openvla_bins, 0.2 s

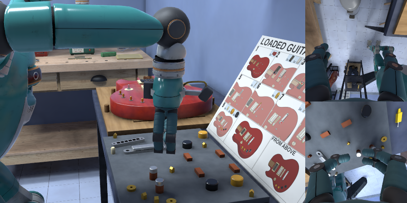R 27 92 696, -1 96 29, -12 28 -95, 26, tips 0 -22 130, 12 21 131, -12 21 131. L -296 -271 1536, 1 96 29, 22 28 -93, 126, tips 0 75 145, 12 -74 147, -12 -74 147. Base. Camera 1209, 0 -96 -29

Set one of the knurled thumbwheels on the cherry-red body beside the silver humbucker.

130 146 96 127 132 129 51 128 128 128 128 128 128 128 128 128 128 128 128 128 128 128 255 128 128 128 128 128 128 128 128 128 128 128 128
